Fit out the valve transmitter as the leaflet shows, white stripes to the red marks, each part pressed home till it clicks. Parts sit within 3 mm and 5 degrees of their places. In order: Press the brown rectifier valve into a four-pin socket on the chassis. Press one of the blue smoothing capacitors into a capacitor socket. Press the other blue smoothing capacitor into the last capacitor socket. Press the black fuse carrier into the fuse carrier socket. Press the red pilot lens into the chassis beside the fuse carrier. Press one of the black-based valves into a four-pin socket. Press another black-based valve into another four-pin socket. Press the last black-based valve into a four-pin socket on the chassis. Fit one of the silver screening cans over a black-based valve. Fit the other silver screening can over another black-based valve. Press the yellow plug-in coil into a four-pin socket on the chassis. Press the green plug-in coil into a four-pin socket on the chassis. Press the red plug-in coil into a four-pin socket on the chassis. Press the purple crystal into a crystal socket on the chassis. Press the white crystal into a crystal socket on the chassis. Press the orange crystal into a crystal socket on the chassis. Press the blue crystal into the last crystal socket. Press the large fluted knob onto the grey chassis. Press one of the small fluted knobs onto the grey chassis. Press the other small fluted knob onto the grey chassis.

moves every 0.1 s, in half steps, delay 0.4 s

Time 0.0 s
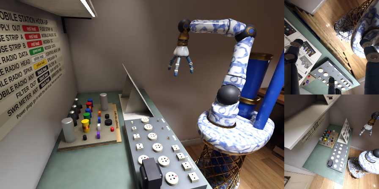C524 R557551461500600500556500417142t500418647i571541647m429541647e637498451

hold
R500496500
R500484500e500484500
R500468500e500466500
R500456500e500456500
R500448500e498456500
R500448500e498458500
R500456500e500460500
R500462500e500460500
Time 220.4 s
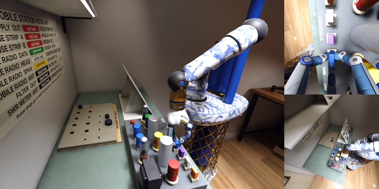C524 R537601357508599487405512530010t500487646i512507646m490506645e598497387

Rt500495500i504502500m495502501
Rm496502501
hold
hold
hold
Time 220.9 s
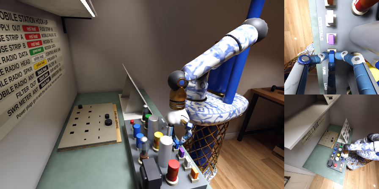C524 R537600357508599486405512530019t500482646i516509646m486508645e598497387

R500476500t500494501i506503501m494504501
R498452500t500488501i511506501m489506501
R494430503500498500500m489506500e509474525
R485418508502496500500t500493500i507504500m493504500e505472529
R467414520502494500500e489470527
R448420534502490500500e471472523
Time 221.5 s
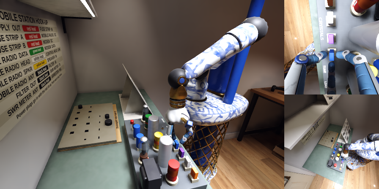C524 R537597357508599486405512530030t500477647i520512646m480511647e598496388

R428442546504486502500e454480511
R415466554506482503500e439490501
R411488558506482503500e430500492
R408504560505482505500e429508488
R408516560503482504500e427514487
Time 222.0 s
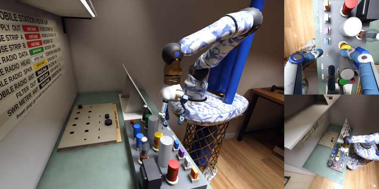C524 R526575364507599488403510523049t500467647i528517647m472516647e594487396

R411526558503482504500
R411530558503484504500
R413532558505484505500
R413534558503482504500e422530495
R413534556503482506500e424534497
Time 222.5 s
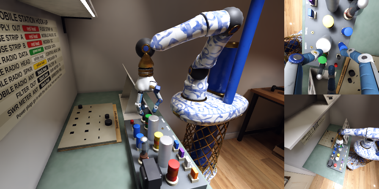C524 R503575378507600493401507508049t500467647i528517647m472516647e578488394

R415536556503484506500e423536503
R415540556503484506500
R417546555503484504500
R421552551503484504500
R433558542503486504500
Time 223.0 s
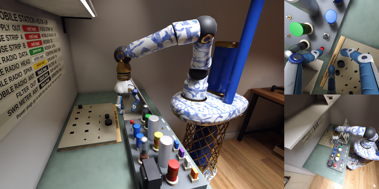C524 R479584394504600497400504492049t500467647i528517647m472516647e556496392

R448562534501490506500e451546508
R469556521502494504500
R485544510
R496524502
hold
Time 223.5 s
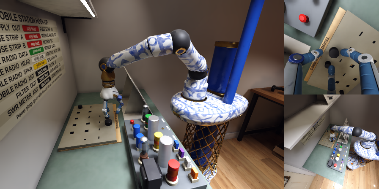C524 R458599407502600500403502478049t500467647i528517647m472516647e534507397

hold
hold
R498514500
R496528500500502502500
R496528500
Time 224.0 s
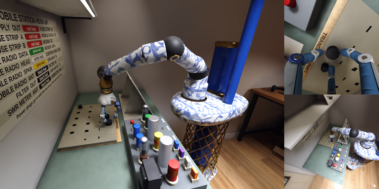C524 R455606409501600500403501476049t500467647i528517647m472516647e529514397

R500520500
R502512500
R500510500
hold
hold
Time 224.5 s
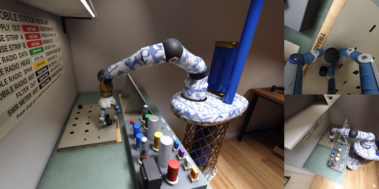C524 R455611409500600500403500477049t500467647i528517647m472516647e528516397

hold
Rt500503500i497498500m503499500
Rt500506500i495497500m505497500
hold
Rt500506500i495497500m505497500
Rt500506500i495497500m505497500
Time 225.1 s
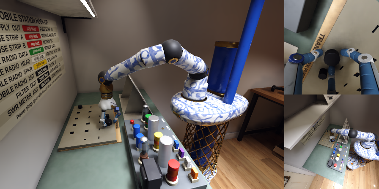C524 R455613409500600500403500477049t500467647i528517647m472516647e528517397

Rt500503500i498499500m505497500
Rt500505498i494496497m506497497
Rt500513494i483490492m516491492
Rt500520490i475486486m523486486
Rt500515493i480488490m518489490
R502496500
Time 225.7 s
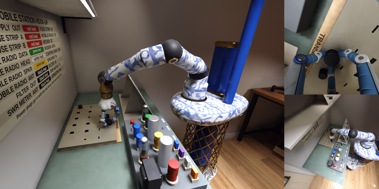C524 R455613409499600500403500477036t500475648i523514647m477513647e528517397

R505480495t500514494i480488490m518489491
R512462487t500515493i479488489
R526452471t500516493m519489490e534472486
R540450452i478487488m520489490e547470477
R550450439t500517492i477486487m521488489e557468475
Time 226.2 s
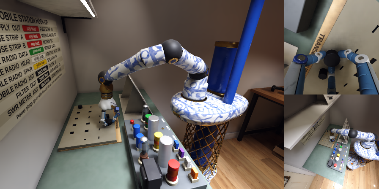C524 R455613409500600500403500477033t500476646i522513646m479512646e528517397

R556450432t500519491i475485485m523486487e563466475
R559450430500500498500t500520490i473484484m525486486e565468480
R559452428e562472483
R559452430e562474485
R559452428498500498500e560476489
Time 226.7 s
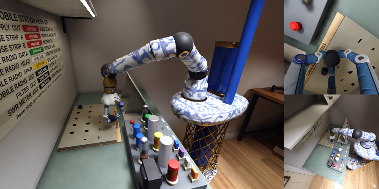C524 R463601399499600500403499477032t500477646i522513646m480512646e538509392

R559452428e557480493
R559452430e555482494
R559452430e551484496
R557454430e547488498
R554460434e541492497
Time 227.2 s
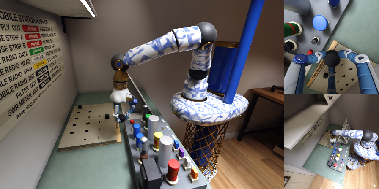C524 R481586378500600500403500477032t500477646i522513646m480512646e559499388

R549468441e533494496
R538482454e523500495
R526498467
R514502484
hold
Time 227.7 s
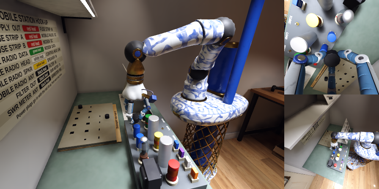C524 R495575362500600501403500477032t500477646i522513646m480512646e570497387

hold
R498500500
B500499500
B498494500
B496484500
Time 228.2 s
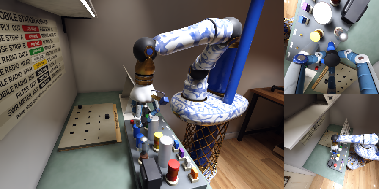C524 R501573355500600501403500477032t500477646i522513646m480512646e575497386

B493472500
B490463500
B488457500
B488454500
B488455500
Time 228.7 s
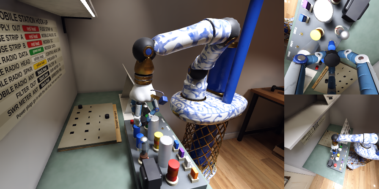C524 R501574357500600501403500477032t500477646i522513646m480512646e573497389

B489459500
B491466500
B494476500
B497488500
hold
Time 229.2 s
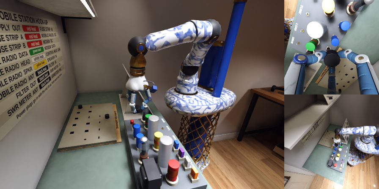C524 R495573381500600500403500477032t500477646i522513646m480512646e568497412

hold
hold
hold
E512507
E538521
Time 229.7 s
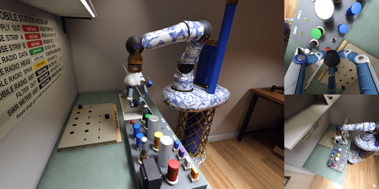C524 R492573391500600500403500477032t500477646i522513646m480512646e565497422

E569539
E591551
E593552
E574541
hold
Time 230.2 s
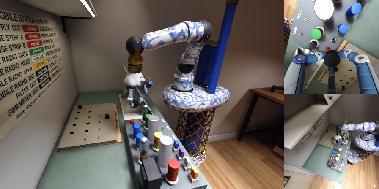C524 R492573391500600501403500477032t500477646i522513646m480512646e565497422

hold
hold
hold
hold
hold
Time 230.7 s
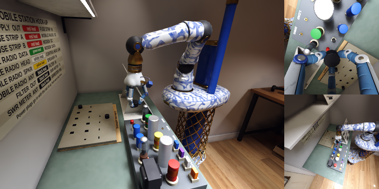C524 R492573391500600501403500477032t500477646i522513646m480512646e565497422

hold
R521496490
R544490482
R565486473
R580484463
R593484458500500497500t500519491i473483483e560492508
R599488457
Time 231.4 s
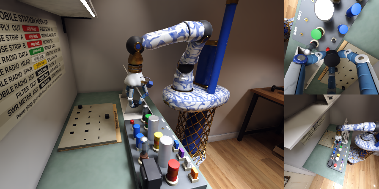C524 R494573390500600501403500477032t500477646i522513646m480512646e567496423

R595514459
R585542462501500498500
R567570471
R545590480e528536478
R527594489e517540473
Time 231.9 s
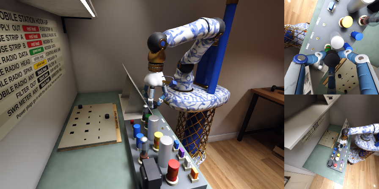C524 R516570381501600500403501477032t500477646i522513646m480512646e582493425

R513588495e507536476
R506570499e501528481
R502550501
R502524501
hold
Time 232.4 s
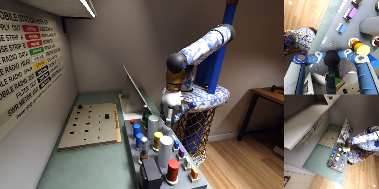C524 R532589374501600501403502477032t500477646i522513646m480512646e591501421

hold
hold
R500506503493500503500
R501510506488500504500
R502506504491500503500
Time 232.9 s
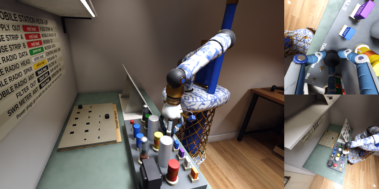C524 R533600373502600501403502477032t500477646i522513646m480512646e591505418

hold
hold
hold
R498502499
R498506499
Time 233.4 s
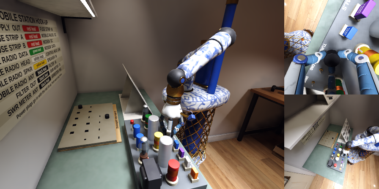C524 R534602374500600495403499477032t500477646i522513646m480512646e592503420

hold
R500502500
R500502500
R498502499
R500504500
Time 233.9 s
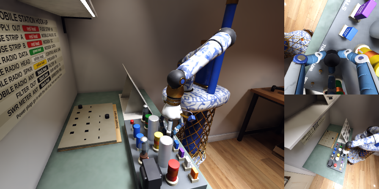C524 R533603373500600495403499477032t500477646i522513646m480512646e592504419

R500506500
hold
hold
hold
R499510502
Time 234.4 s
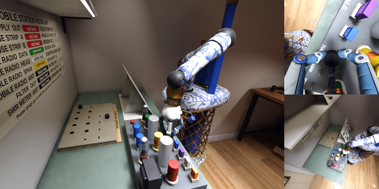C524 R533604373500600495403499477032t500477646i522513646m480512646e592504419

R499522502
R499524502
R502524501t501519492i473484484m523486487
R500526500t500520491i474485485m524485486
R500520500
R500506500
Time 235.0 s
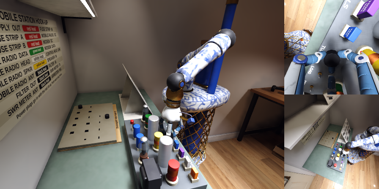C524 R533606373500600494403498477032t500477646i522512646m480512645e591505418

R500492500
R500492500e509500501
hold
hold
hold
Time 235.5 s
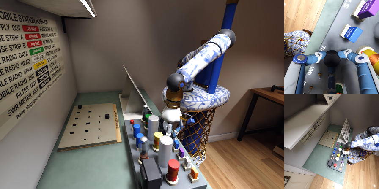C524 R533606373500600494403499477032t500477646i521513646m480512645e591505419

Rt500516493i480488490m519489490
Rt500505498i493496497m507496497
Rt500499500i501500500m499500500
Rt500499500i501501500m499501500
Rt500499500i501501500m499501500
R500496500t500498500i501501500m499501500
Rt500496500i504502500m497502500
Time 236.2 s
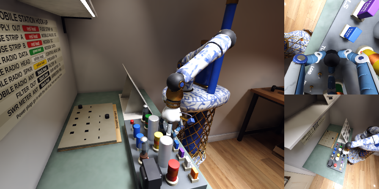C524 R533606373500600495403499477033t500476646i522513646m479512646e592505418

Rt500495500m496503500
Rm496502500
hold
hold
hold
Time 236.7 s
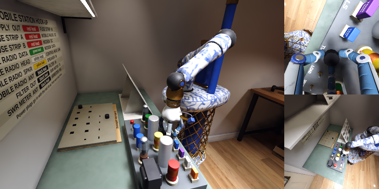C524 R533605373500600495403498477042t500471646i525515647m476514646e592505418

hold
R500500503e475476512
R500502503e451454522
Re438450525
R501500498e438456525
Re440464524
R503498500e442470523
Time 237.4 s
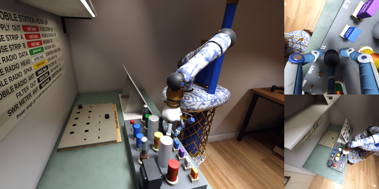C524 R533605373500600495403498477048t500468647i528516647m472516646e590503419

R503500500501500498500e442476523
R502500501e444482522
R500498500e456486518
R500498500498500499500
hold
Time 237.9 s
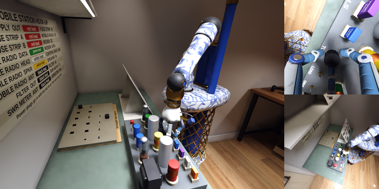C524 R533605373499600495403498477048t500468647i528516647m472516646e571491427

hold
R502478501t500504500i496498500m504498500
R502452501t500505500
R500428500i496497500m504498500
R498412499i497498499m503498499
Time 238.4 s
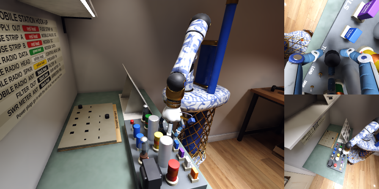C524 R533605373499600494403498477048t500468647i528516647m472516646e565489429

R497400500t500509497i489493496m511494496
R489394505t500502499i498499499m502499499
R475396514t500507498i491495497m509495497
R460402523502500501500t500496502i505503502m496502502
R440416534502500504500
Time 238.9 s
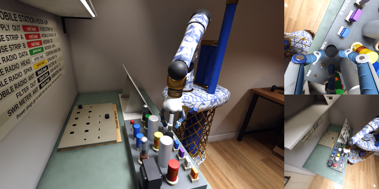C524 R533591373499600494403498477038t500473646i524513646m476514646e567483436

R427430542501498506500
R417448549501500506500
R411462555501500506500
R406474554500500507500
R403484555500500507500
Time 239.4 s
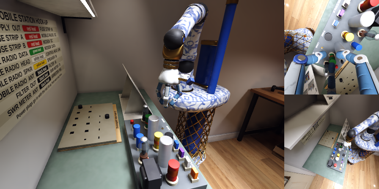C524 R525564379497600494403496477030t500476646i520511645m480511645e566475448

R404492557500500507500
R404498557500500507500
R404504557501500508500
R404508557501500508500
R406512558500502507500e466514493
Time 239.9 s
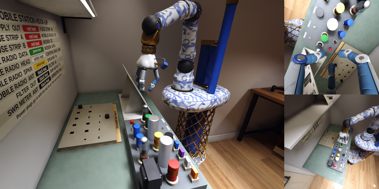C524 R500554393492599494403491477035t500474647i523513646m478513646e560473453

R406512558499502509500e461516493
R407516557499500509500e456520494
R407518557500500507500e451522497
R405520556500500507500
R405522556499500509500
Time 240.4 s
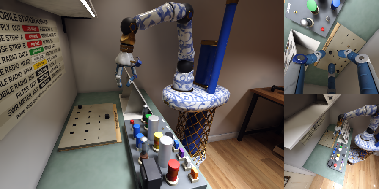C524 R474555408486599494404485477035t500474647i523513646m478513646e550476453

R407526557500500510500
R408530558501500508500
R408534555500500507500
R409536554499500509500
R412542553499500509500
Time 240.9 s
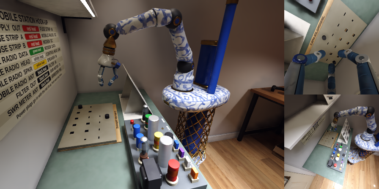C524 R448561423481598493405479477035t500474647i523513646m478513646e536483452

R416548551499500509500
R418556548
R422562546500500507500
R430574541499500509500
R439582535
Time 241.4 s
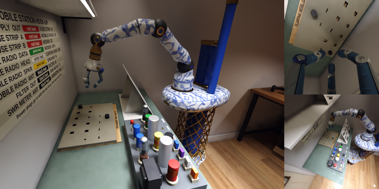C524 R421571439474596493406473477035t500474647i523513646m478513646e514498457

R456586525
R470584515499500504500
R483568507
R493550503
R498526499
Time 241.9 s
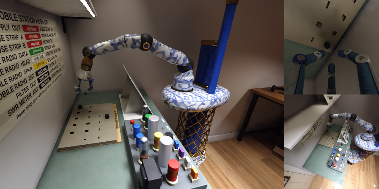C524 R403588450470595493408469477035t500474647i523513646m478513646e501514463

R501508498
hold
hold
hold
hold
